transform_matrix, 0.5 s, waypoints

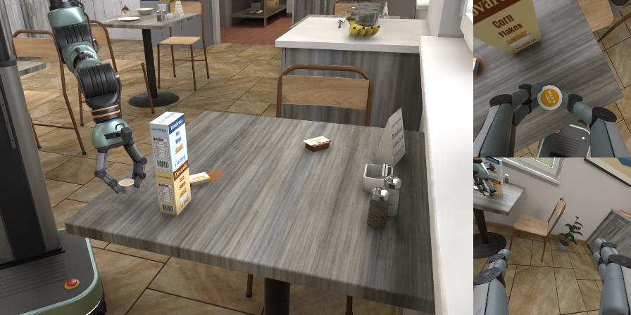R 402 -256 910, 81 48 -34, 58 -72 38, 126, tips 0 -75 146, 12 74 147, -12 74 147. L 535 289 784, 26 7 -96, 25 -97 0, 23, tips 0 20 145, 12 -20 146, -12 -21 147. Camera 1426 164 1252, -82 37 -43, 42 91 -3
right matrix: 0.063 0.583 0.810 0.402 0.505 -0.719 0.478 -0.256 0.861 0.379 -0.340 0.910; gripper: 0.126; thumb: 0.000 -0.075 0.146; index: 0.012 0.074 0.147; middle: -0.012 0.074 0.147
left matrix: 0.931 0.255 0.262 0.535 0.244 -0.967 0.072 0.289 0.271 -0.003 -0.962 0.784; gripper: 0.023; thumb: 0.000 0.020 0.145; index: 0.012 -0.020 0.146; middle: -0.012 -0.021 0.147

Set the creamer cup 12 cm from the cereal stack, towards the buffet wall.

right matrix: 0.062 0.583 0.810 0.402 0.505 -0.719 0.478 -0.256 0.861 0.380 -0.339 0.910
left matrix: 0.930 0.256 0.265 0.538 0.245 -0.967 0.072 0.288 0.274 -0.002 -0.962 0.767; gripper: 0.009; thumb: 0.000 0.015 0.143; index: 0.012 -0.017 0.145; middle: -0.012 -0.016 0.146
